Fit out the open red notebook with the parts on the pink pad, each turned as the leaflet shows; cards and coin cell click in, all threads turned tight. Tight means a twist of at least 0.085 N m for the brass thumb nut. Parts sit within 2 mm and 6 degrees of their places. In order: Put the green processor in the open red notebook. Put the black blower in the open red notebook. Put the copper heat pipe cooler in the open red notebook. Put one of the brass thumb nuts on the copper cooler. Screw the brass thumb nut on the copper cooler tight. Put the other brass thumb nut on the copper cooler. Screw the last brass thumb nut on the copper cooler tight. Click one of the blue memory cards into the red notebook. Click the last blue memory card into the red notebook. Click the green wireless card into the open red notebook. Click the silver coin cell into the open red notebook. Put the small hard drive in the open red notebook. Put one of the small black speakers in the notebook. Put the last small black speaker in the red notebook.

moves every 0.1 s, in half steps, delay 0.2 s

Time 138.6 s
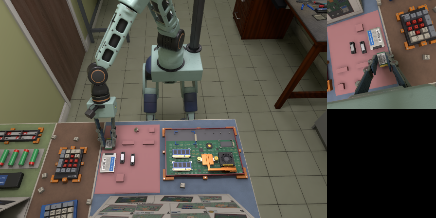C553 R442691354501590456400500497029e488575439

hold
R500494500
R500486500
R502478500
R506472500500502500500
R520466499500508500500
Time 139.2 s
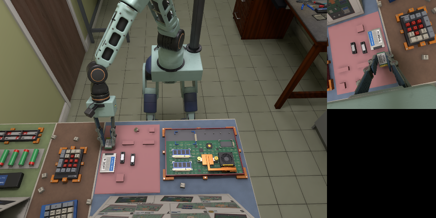C553 R443689354501590456400500497029e489574440

R538466498500514500500
R562474497500522500500
R578482499500530500500
R590492498500534500500
R592498498500536498500
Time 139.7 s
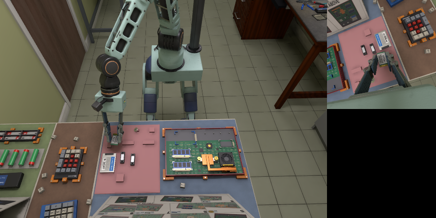C553 R455681354493590456401499514029e499570448

R596500496502536498500
R598500498502536498500e552498510
R600502498500538498500
R612502497500542498500
R620502497502546500500
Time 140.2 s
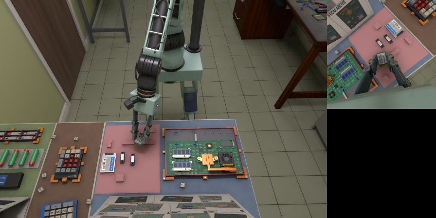C553 R481681354479590461411500546029e512569453

R622502497502548500500
R622502499500548500500
R624502499500548498500
R624502497500546498500
R622500497500546500500
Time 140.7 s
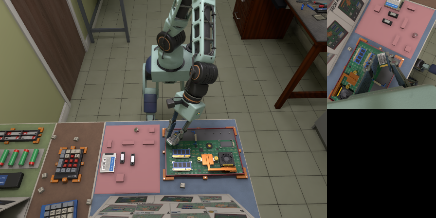C553 R514680354464590474440499580029e533574448

R622500499502546500500
R620502499502546498500
R614506497500544498500
R598510498500536500500
R582514498500530500500
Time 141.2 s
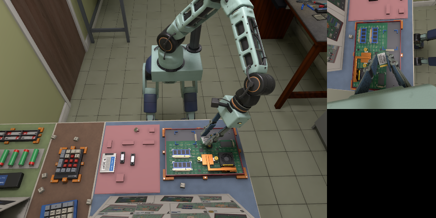C553 R546681353456589492479499598029e554588439

R556516498500522498500
R536516498500514498500
R518514499500508498500
R506510500
R500508500
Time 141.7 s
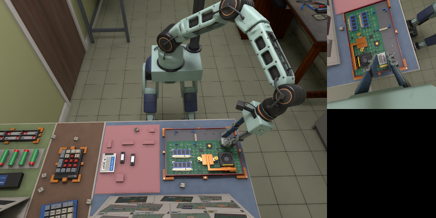C553 R561685353455589500497499600029e562598433

hold
hold
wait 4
R498502498
R498504498
R498506496
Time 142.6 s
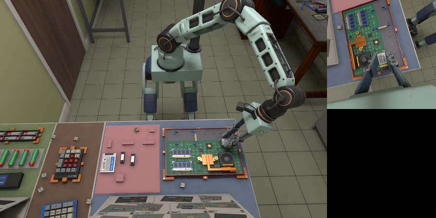C553 R561686353456590500497499600029e562599433

R498508496500500502500
R498508498
R500506500
R500504500
R500506500
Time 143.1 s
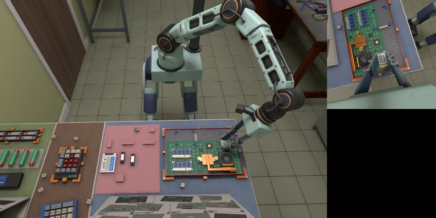C553 R560687353455589500497498600029e563600432

R500508500
R500508500
R500512500
R500514500
R500516498
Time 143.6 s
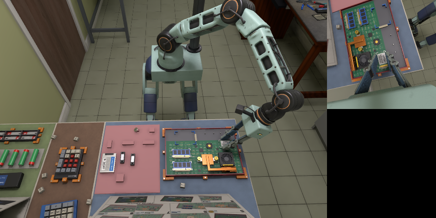C553 R560689353455589500497499600029e563600432

R500502498
hold
hold
hold
hold
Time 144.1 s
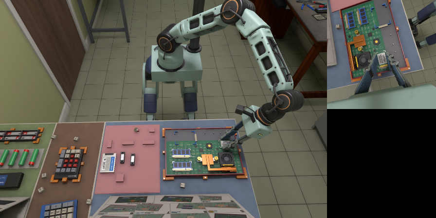C553 R560689353455589500497499600029e563600432

hold
R500502498500500500510
R500502498500500500506
hold
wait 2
R500496500
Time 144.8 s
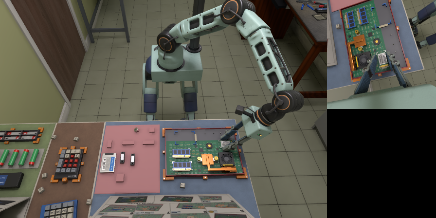C553 R560689352455589500497498600035e563600432

R500492500
R498484502
R492478502
R478476505500500498500
R462474508502502494500
R442478513502502492500
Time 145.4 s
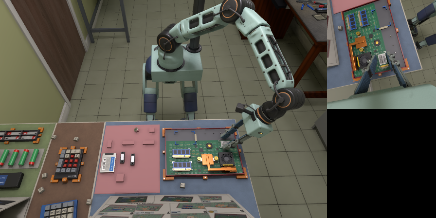C553 R559685353455589500497499600035e561597433

R425484515500500490500
R409490520500500490500
R393496523499502488497
R389500523499502488500
R387500523499502486500
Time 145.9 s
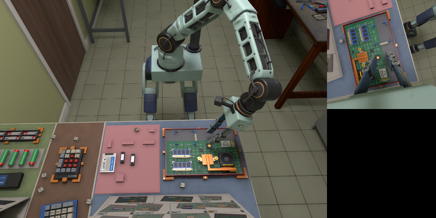C553 R539681357463593501498498600035e548584438

R391500525499500486500
R389500525499502488500
R389498523499502488500
R387500523499502488500
R387500523499500488500
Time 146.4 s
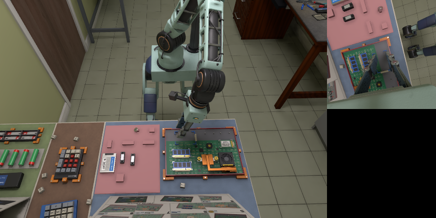C553 R508681363475597501499499600032e529575442

R387500523499500488500
R395502523499502488500
R405506520500502490497
R423510517500502492500
R438516513500500494500
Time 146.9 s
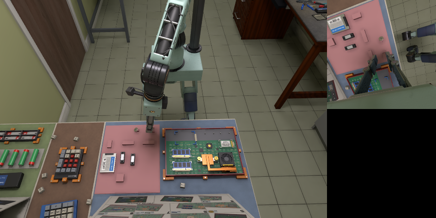C553 R479681369488599500500500600032e516573441

R458518508500500496500
R476520505
R490516502
R498512500
hold
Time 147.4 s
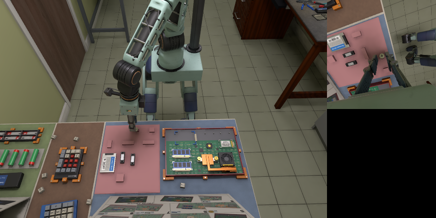C553 R466686372493600500501500600029e512574437

R500504500
R500502500
hold
hold
hold
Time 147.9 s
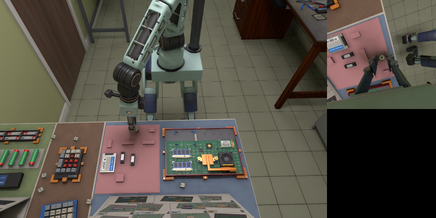C553 R466687372493600500501500600029e512574436

hold
R500502500
R500504500502498498500
R500506500502496498500
R498508498502496500500
R500510498500496500500
R500514498
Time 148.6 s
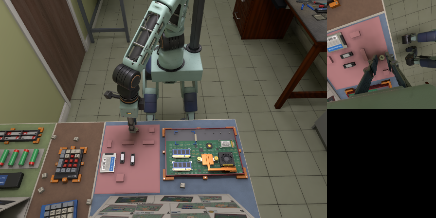C553 R466689371493600502498498600029e512575435

R500514500
R500512500
hold
R500502500
hold
